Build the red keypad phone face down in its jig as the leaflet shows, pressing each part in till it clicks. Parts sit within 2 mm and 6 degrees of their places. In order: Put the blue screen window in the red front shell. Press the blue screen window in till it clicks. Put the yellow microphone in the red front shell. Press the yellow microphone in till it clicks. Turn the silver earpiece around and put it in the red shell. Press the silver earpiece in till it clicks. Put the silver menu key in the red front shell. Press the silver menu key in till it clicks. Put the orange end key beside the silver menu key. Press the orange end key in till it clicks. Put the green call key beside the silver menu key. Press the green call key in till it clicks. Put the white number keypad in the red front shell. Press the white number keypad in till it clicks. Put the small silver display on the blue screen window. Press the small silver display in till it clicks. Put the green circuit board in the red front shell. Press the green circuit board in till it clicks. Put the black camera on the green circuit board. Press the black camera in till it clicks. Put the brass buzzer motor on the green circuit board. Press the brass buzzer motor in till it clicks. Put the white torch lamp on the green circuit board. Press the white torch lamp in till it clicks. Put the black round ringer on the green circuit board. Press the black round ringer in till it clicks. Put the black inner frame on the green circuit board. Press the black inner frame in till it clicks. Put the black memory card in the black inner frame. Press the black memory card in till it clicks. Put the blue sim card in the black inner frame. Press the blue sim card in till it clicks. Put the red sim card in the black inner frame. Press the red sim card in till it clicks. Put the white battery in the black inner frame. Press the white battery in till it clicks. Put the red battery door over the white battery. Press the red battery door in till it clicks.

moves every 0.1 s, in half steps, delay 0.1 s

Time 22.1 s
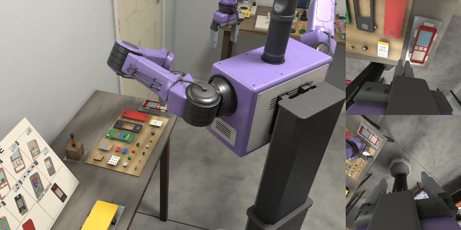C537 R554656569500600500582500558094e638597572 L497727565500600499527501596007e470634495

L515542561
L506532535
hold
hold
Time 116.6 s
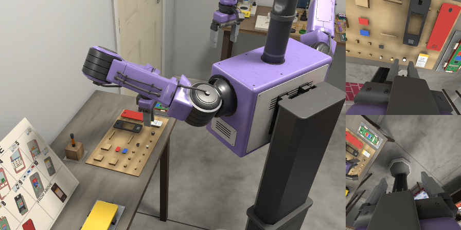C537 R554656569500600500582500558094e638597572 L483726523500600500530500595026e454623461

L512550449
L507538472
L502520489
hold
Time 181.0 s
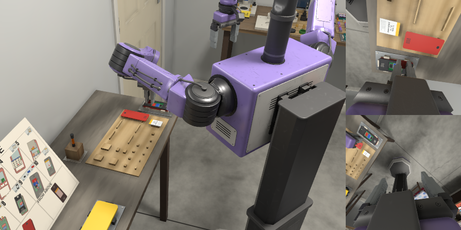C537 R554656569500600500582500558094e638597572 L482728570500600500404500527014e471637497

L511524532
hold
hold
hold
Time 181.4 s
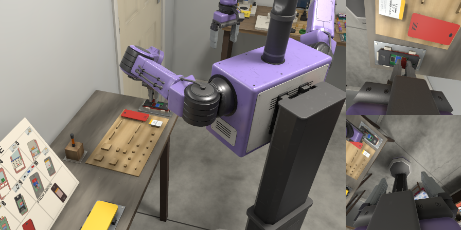C537 R554656569500600500582500558094e638597572 L485732576500600500404500527014e475641501

hold
L498510501
L498518501
L498522501
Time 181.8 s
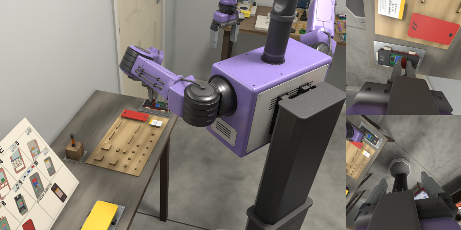C537 R554656569500600500582500558094e638597572 L485732576500600501404500527014e475642501

L498518501
L498512501
L500506500500502500513
hold
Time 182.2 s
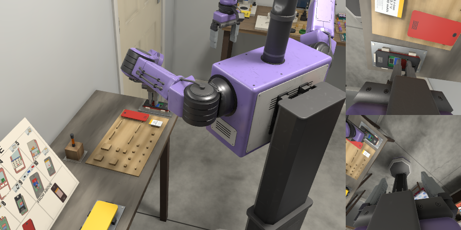C537 R554656569500600500582500558094e638597572 L484735576500600500404500527020e476643501

hold
hold
hold
L499488498
L499478498
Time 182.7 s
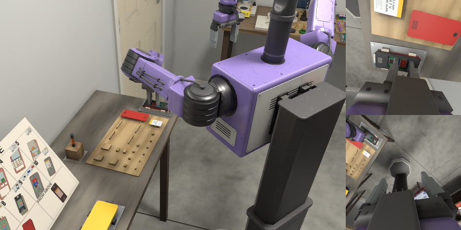C537 R554656569500600500582500558094e638597572 L484735576500600500404500528027e476643501

L500476500
hold
hold
hold
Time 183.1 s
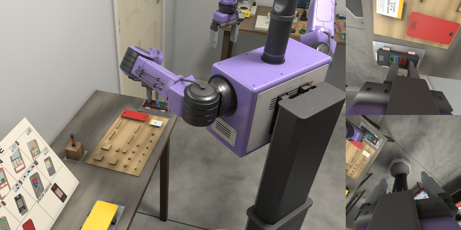C537 R554656569500600500582500558094e638597572 L484732576500600500404500528027e475641501

hold
L502502499498500501473
L504502499
L504510499
L503518500
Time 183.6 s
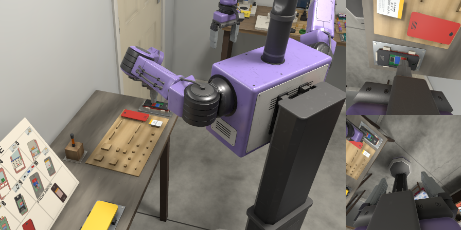C537 R554656569500600500582500558094e638597572 L485732576499600500404500528000e475641501

L500524500
L500522500
L500522500
L502524499
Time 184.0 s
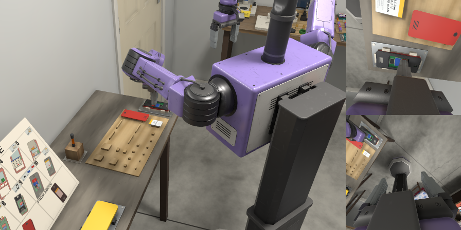C537 R554656569500600500582500558094e638597572 L485736576499600500404500528000e476644502

hold
hold
L502518499499500498500
hold
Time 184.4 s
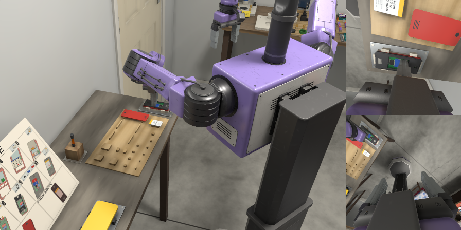C537 R554656568500600500582500558094e638597572 L485737576499600500404499528000e476644502

hold
L500508500
L500496500
L500486500
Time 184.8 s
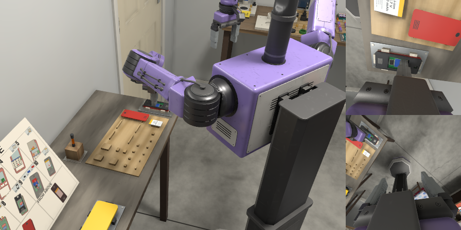C537 R554656568500600500582500558094e638597572 L485737576500600500404500528000e476644502

L500474500
L500466500
L501462494
L499454478
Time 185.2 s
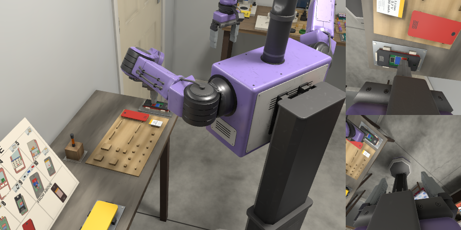C537 R554656569500600500582500558094e638597572 L485732576500600500404500528000e475641501

L498446460500500500540
L499450428500500500540
L502466402500502500540
L509490387500502500526
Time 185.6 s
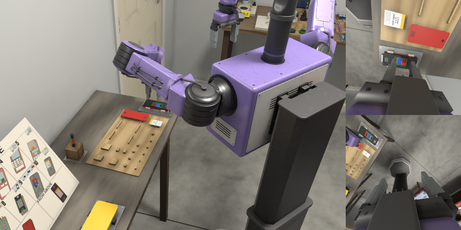C537 R554656569500600500582500558094e638597572 L485724567499600500404499528047e468632493

L513510386499502498500e455466429
L516526397e466482443
L515536412497502500500e473492453
L511544435
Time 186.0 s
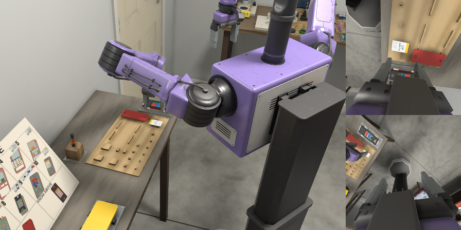C537 R554656569500600500582500558094e638597572 L487727549500600501404500529063e461628482

L506546458
L503534478
hold
L500504497
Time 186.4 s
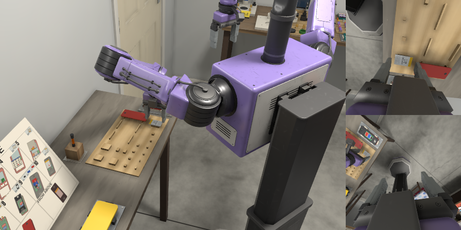C537 R554656569500600500582500558094e638597572 L488733543500600500404500530063e460631480

hold
hold
L500508503
L499518506
L501528504
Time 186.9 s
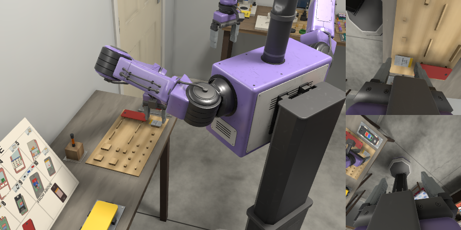C537 R554656569500600500582500558094e638597572 L488733543500600500404500530063e459631480

L500528503
L500522500
hold
hold
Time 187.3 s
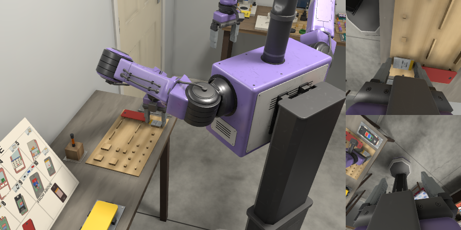C537 R554656569500600500582500558094e638597572 L488738544500600500405500530063e460634482

L502500499502500499497
hold
L500500500500500500497
L500500500
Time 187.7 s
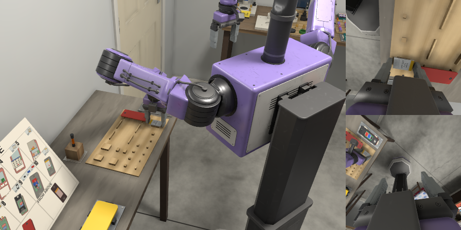C537 R554656569500600500582500558094e638597572 L488738544500600500405500530057e460634481

L500500500500500500497
hold
L500500500500500500497
hold
L500500500500500500497
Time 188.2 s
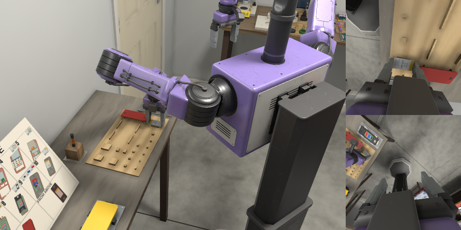C537 R554656569500600500582500558094e638597572 L488738544500600500405500530053e460634482

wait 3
L500486500
L500468503
L497446517
L498434534
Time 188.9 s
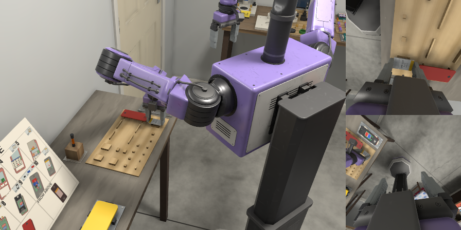C537 R554656569500600500582500558094e638597572 L488734544500600500404500530052e460632481

L497436564
L496446590500498500500
L498470606
L501490609
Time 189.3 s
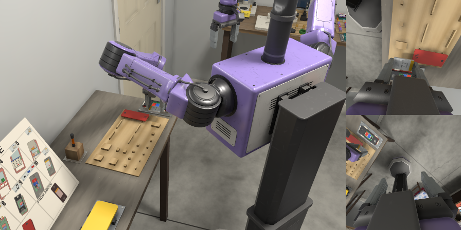C537 R554656569500600500582500558094e638597572 L487724557500600500404500529052e464629487

L505512598500498500500
L507526587
L506538562
L504544539
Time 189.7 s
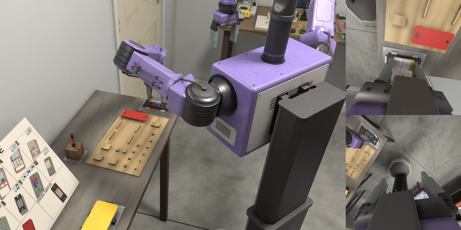C537 R554656569500600500582500558094e638597572 L488726571500600499404500528052e471634496

L501534519
hold
hold
hold
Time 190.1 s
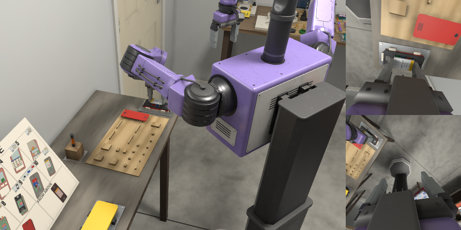C537 R554656569500600500582500558094e638597572 L488732575500600500404500528052e475640501

hold
L500508500
L500516500
L500522500
L500518500
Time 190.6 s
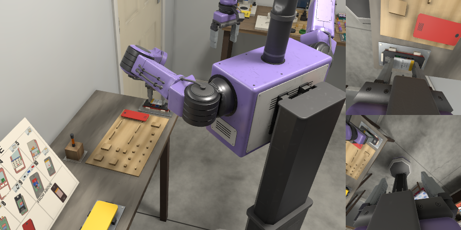C537 R554656569500600500582500558094e638597572 L488733575500600500404500528052e475641501

L500512500
L500506500500500500505
hold
L500500500
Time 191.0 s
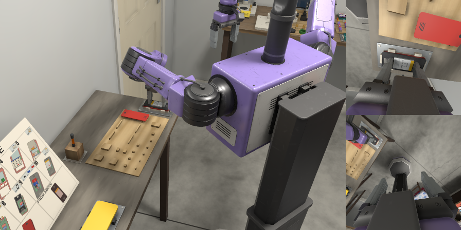C537 R554656569500600500582500558094e638597572 L488735575500600500404500528057e476642501

L500488500
L500476500
L500476500
hold
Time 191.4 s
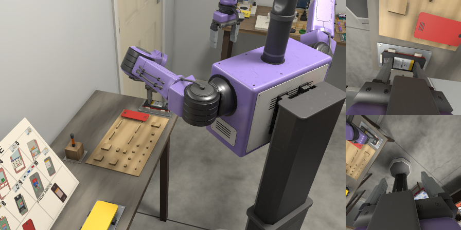C537 R554656569500600500582500558094e638597572 L488733575500600500404500528057e475640501

hold
hold
L500500500500500500460
L500502500500500500460
